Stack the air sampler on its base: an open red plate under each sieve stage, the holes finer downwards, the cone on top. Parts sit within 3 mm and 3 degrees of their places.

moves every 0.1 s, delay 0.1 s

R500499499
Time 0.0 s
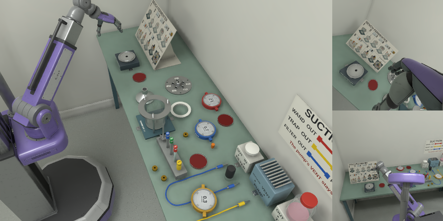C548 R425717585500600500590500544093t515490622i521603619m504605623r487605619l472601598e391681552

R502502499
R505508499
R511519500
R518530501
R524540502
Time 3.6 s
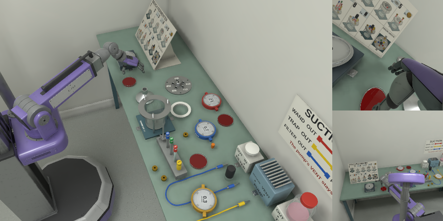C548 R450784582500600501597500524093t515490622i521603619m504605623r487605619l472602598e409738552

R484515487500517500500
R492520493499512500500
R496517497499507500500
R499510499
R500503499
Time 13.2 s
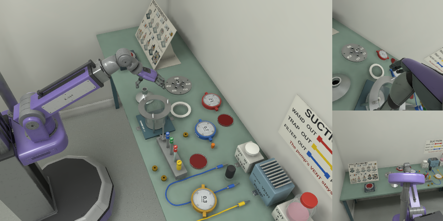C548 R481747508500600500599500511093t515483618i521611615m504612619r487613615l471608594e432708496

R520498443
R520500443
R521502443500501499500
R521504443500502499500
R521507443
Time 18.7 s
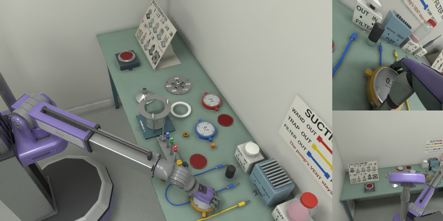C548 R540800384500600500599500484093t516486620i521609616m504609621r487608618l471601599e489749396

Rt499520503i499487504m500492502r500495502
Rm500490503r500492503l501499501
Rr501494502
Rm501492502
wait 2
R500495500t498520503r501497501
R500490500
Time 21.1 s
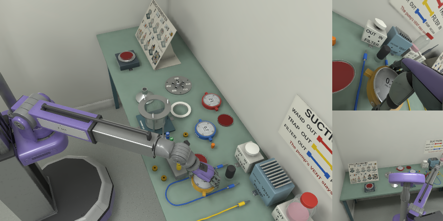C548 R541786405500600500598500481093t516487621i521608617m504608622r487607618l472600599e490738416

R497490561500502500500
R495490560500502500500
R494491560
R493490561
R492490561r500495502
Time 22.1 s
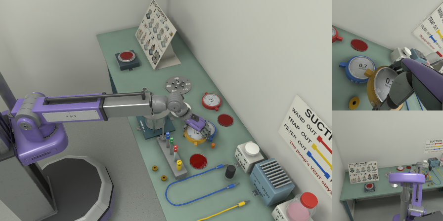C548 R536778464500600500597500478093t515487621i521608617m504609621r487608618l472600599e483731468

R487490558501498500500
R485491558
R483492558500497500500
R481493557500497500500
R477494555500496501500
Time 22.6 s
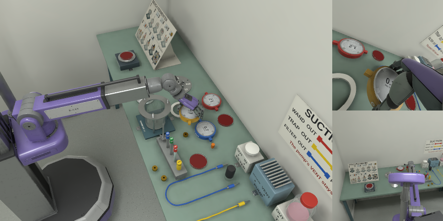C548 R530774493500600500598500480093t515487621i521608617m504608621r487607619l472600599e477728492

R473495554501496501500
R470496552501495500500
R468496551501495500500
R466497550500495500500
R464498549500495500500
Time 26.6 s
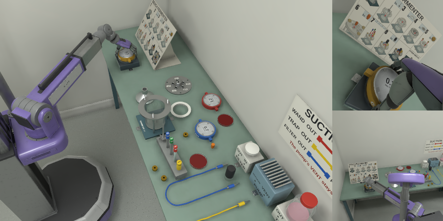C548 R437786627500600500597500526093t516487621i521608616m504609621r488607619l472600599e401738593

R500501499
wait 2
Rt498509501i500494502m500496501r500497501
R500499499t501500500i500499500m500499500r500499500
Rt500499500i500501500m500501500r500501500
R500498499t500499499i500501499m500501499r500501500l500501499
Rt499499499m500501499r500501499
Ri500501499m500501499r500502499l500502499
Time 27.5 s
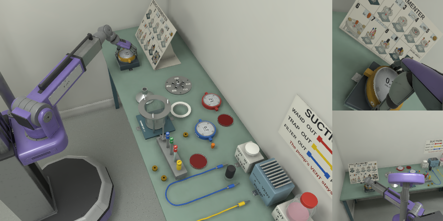C548 R437787627500600500597500526093t516485620i521610616m504610621r487609618l472600599e401738593

Rt499496497i499505497m500505497r501505497l500504498
Rt500491495i500508495m500508495r501506496l501507495
Rt500492496r500506496l500511492
Rt499495498i500503498r500505496
Rt499498499i500499500l499506495
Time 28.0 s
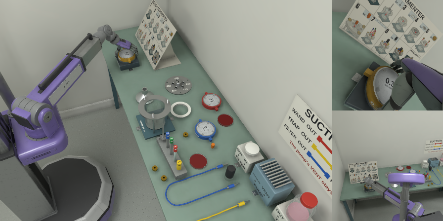C548 R437787627500600500597500526093t516479616i521617611m504617616r488615614l473607594e401738593

Ri500499501
hold
R500499497
hold
hold
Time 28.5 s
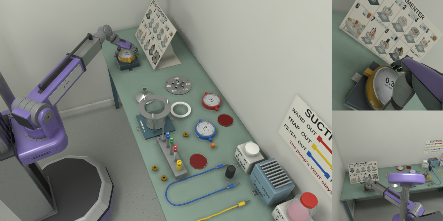C548 R437787626500600500597500526093t514477615i521617611m504618615r488618612l472613590e401738593

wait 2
R500495499e500497502
R500488499e500489501
R500480499e500481501
R500473499e500475501
R500468499e500471501
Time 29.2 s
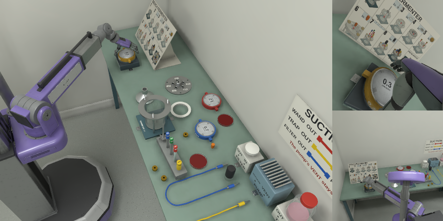C548 R437783626500600500597500526093t514477615i521617611m504618615r488618612l472613590e401734592

R500471499e500473501
R500474499e500475501
R500476499e499477501
R500476499e499477501
R500475499e499476501
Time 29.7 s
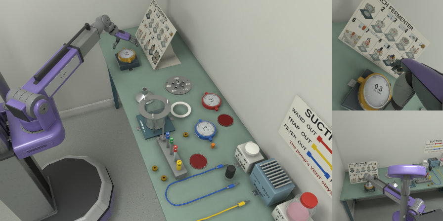C548 R437769626500600500597500526093t514477615i521617611m504618615r488618612l472613590e401721592

R500475499e499476501
R500479499e499480501
R500486498e499487501
hold
R500498499
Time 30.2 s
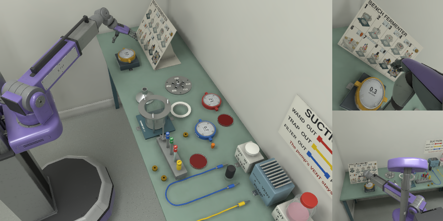C548 R437759626500600500597500526093t514477615i521617611m504618615r488618612l472613590e401711592

hold
hold
hold
B500498500
B502491500
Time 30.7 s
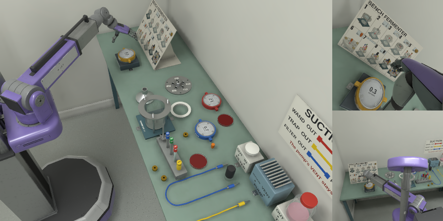C548 R437759626500600500597500526093t514477615i521617611m504618615r488618612l472613590e401711593

B505480500
B507468500
B509458500
B510449500
B512443499
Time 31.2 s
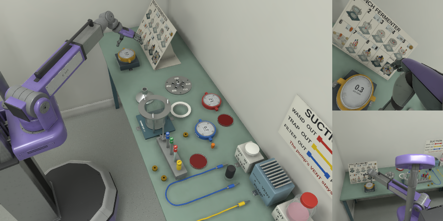C548 R447759614500600500597500526093t514477615i521617611m504618615r488618612l472613590e409711582

B513438499
B514435500
B514434500
B514437500
B513440500
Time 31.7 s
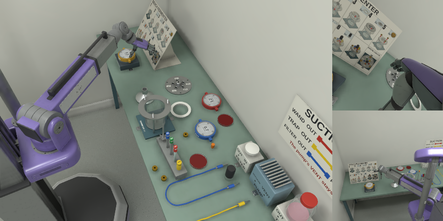C548 R469759586500600500597500526093t514477615i521617611m504618615r488618612l472613590e430711555

B511446500
B510453499
B508462499
B506473500
B503484500
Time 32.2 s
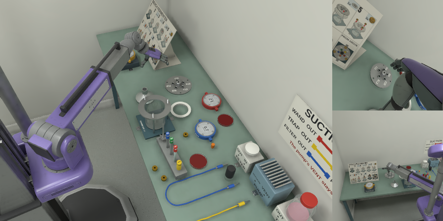C548 R485759566500600500597500526093t514477615i521617611m504618615r488618612l472613590e447711534

hold
hold
hold
R500499498
hold
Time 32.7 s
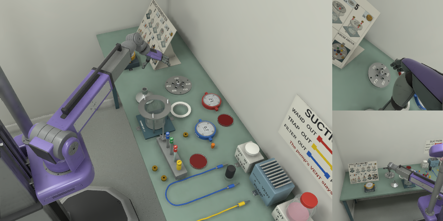C548 R486759564500600500597500526093t514477615i521617611m504618615r488618612l472613590e450711530

hold
hold
R505500495500499500500t501501500i500497502m500498501r500499501l500499501
R512502491500497500500t501505502i500493504m500494503r500495503l500495504
R523506483500493500500m500494504r500494504
R533508476500490500500t500505502m500495503r500494503l500496504
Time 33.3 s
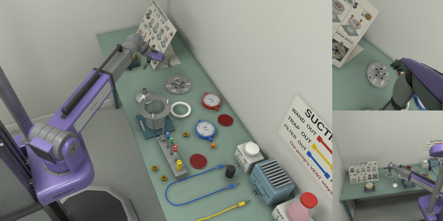C548 R488760562500600500596500527093t515478616i521614613m504616616r488617613l472612591e451711529

R542510470500488500500
R547511467501487500500
R549513466501487499500t500501501
R548513465500487499500t501501501
R549513465500486499500i500498501m500498501
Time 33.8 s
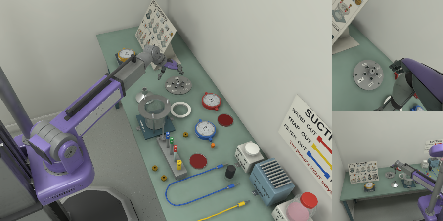C548 R508765549499600500589500546093t514483618i521610615m504612619r488611616l472608594e470716512

R549512465500486500500t500498499i500500501m500499500r500502499
R549513465500486500500t500502500r500501500
R548513466500486500500t500501500i500501500
R548512466500486499500
R548512466500487499500
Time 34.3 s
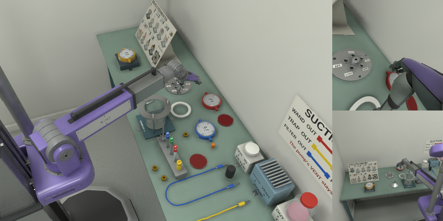C548 R532772532499600500575501566093t515484618i521610616m504611619r488612615l472608594e494722495

R548513465500487499500
R549513465500486500500
R548513466500486500500
R548514466500486500500
R548515466500486499500
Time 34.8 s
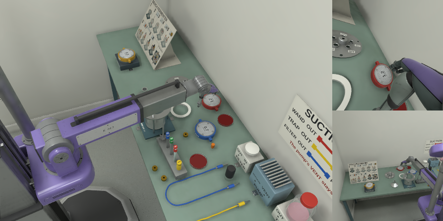C548 R556779516499600500558500582093t515485619i521610616m504611619r488612616l472608594e521728479

R547516466500486499500
R543517469500486499500
R536519474500487500500
R523517483500491500500
R510513492500494500500
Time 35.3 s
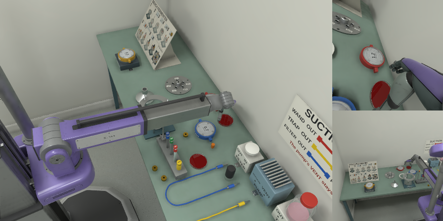C548 R577788501500600500537500593093t515485619i521610616m504611619r488612616l472608594e547736465

R501507497
hold
hold
hold
hold
hold
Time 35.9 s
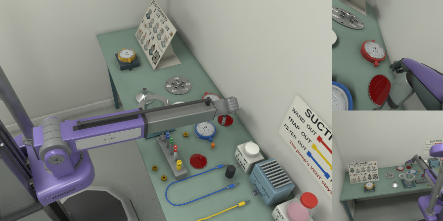C548 R580792498500600500532500595093t515485619i521610616m504611619r488612616l472608594e551739463

R499499500
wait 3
R500503500t500503502i500494503m500498502r500497502l500493505
R500509500t500506503i500491504m500495503r500494504l500490506
R500513500t500509503i500488504m500491503r500491504l500489506
R500513499t500509502i500489503m500490502r500489502l501492504
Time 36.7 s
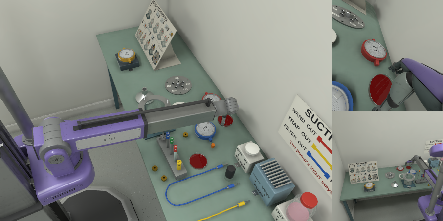C548 R580794499500600500532500595093t515488621i521603619m504608621r488608618l472600599e551741463

R500510499t500508501i500492502m500490501r500488500l500496502
R499508499i500497501r500490500l500499501
R499504499t500504500m500494500r500497500
Rt500501500i500495501m499500500r500497500l500499501
Rt500505501i500487502m500499500r500494500l500496502
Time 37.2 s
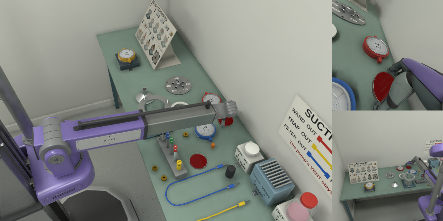C548 R580799499500600500532500595084t515497622i521595621m504596623r488595620l472595602e551745463

Rt500509501i500485502m500498501r500491500l501493503
Rt500514501i500486501m500496500l501493503
Rt500516501i500489501r499500500
Rt500515501m500498500
Rt500514501i499490501m500499500
Rr501499500
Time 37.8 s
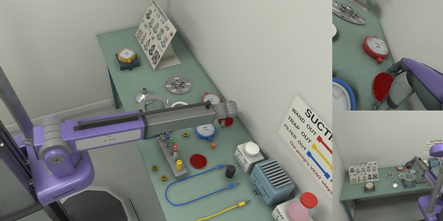C548 R580799499500600500532500595081t515497622i522591622m504595623r487591620l473587605e551745463

R499496500
R499490500
R494481503
R485471509
R474468518
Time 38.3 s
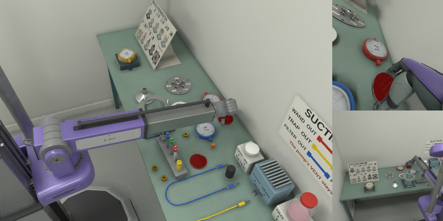C548 R579794500500600500532500595081t515497622i521591622m504595623r488591619l473587605e550742464

R464472527
R457479533
R455484536
R454488538
R454491539
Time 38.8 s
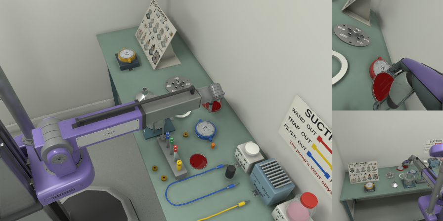C548 R560783515500600500532500595081t515497622i521591622m504595623r488591619l473587605e534732475

R454492539501500500500
R455493539
R455494539
R455494539
R454494539
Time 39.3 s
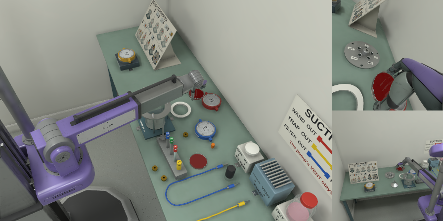C548 R539780534500600500532500595081t515497622i521591622m504595623r488591619l473587605e514729491

R454494539
R454494539
R454494538
R454494538
R454495538
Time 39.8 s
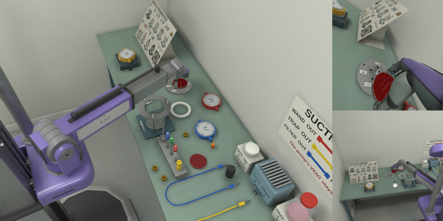C548 R517778554500600500532500595081t515497622i521591622m504595623r488591619l473587605e495727507

R455495538
R455494538
R455494539
R455494538
R455494538
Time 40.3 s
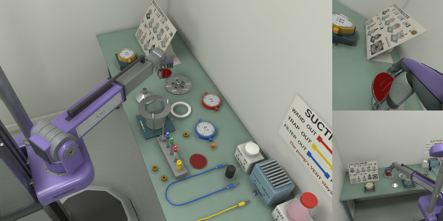C548 R495776574500600500532500595081t515497622i521591622m504595623r488591619l473587605e476725524

R455494538
R454494539
R454494539
R454495538
R454495538
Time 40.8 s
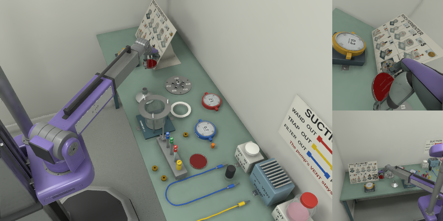C548 R473774594500600500532500595081t515497622i521591622m504595623r488591619l473587605e458724541

R455495538
R455495538
R454496539
R455497538
R457498537
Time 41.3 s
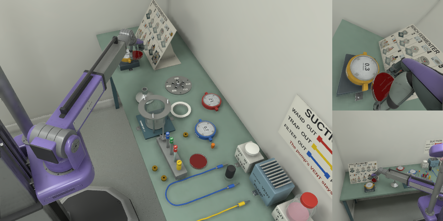C548 R451772613500600500532500595081t515497622i521591622m504595623r488591619l473587605e440722559

R460499534
R468503526
R481508514
R492508505
R498504501
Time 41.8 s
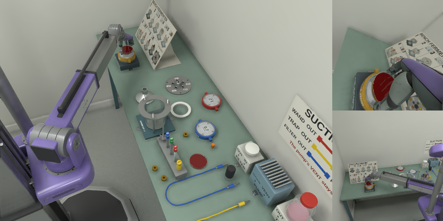C548 R436775626500600500532500595081t515497622i521591622m504595623r488591619l473587605e425723574

hold
hold
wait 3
R501498498
hold
hold
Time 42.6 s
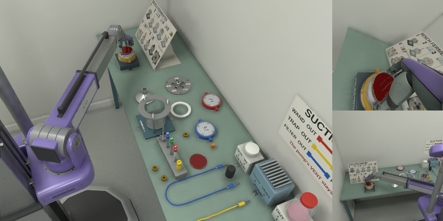C548 R436775627500600500532500595081t515497622i521591622m504595623r488591619l473587605e425725574

hold
R500504499
R499508498
R499510498
R500509499
R500507499
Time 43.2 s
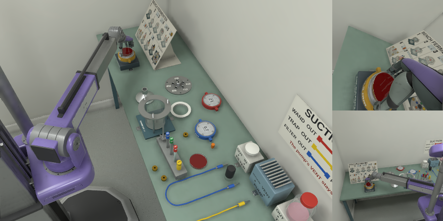C548 R436778626500600500532499595081t515497622i521591622m504595623r488591619l473587605e425727573

R500506499
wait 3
Rt501507501i499495501r500499500
R500499499t501500500i501500500m500499500r500499500
Rt500499500i500501500m500501500r500501500l500501500
R500498499
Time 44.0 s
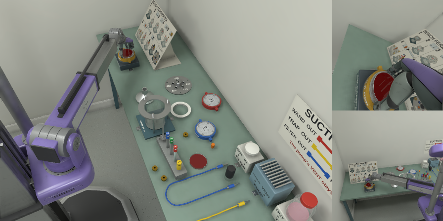C548 R436780626500600500532500595084t515495622i521593622m504596623r488592619l473587605e425729574

Rt500499500i500501500m500502500r500502500l500502499
Rt500499500i500501500m500502500r500502500
Rt500495500i500505499m500505500r500506500l500505498
Rt500491498i500508498m500508500r500512500l500508497
Rt500492497i500510497m500508499r500510500l500508497
Rt500495498i500508497l499510495
Rt500499500i500504499r500503499l499508496
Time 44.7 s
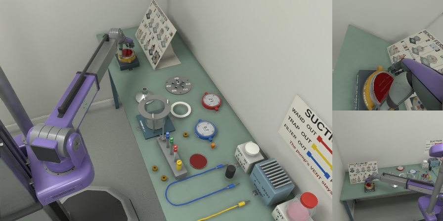C548 R436780626500600500532500595093t515487620i521602619m504605622r488604620l472596601e425729574

R500495499t500498499i500504498m500504499r500505498l500505497
R500489499t499495497i500506497m500506497r500508496l500507495
R505483493t498496497i500506496m500506497
R514480482500501500500t500498499i500503498l500505496
R525482468
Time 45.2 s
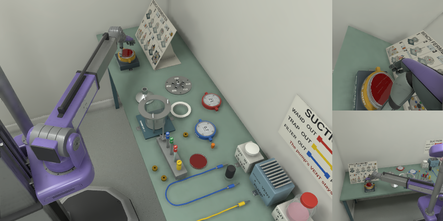C548 R437776625500600500532499595093t514482618i521610616m504611619r488612616l472606595e425726573

R533489458500501500500
R538495453
R539498452499501500500l500500501
R539499452
R539499451500501500500
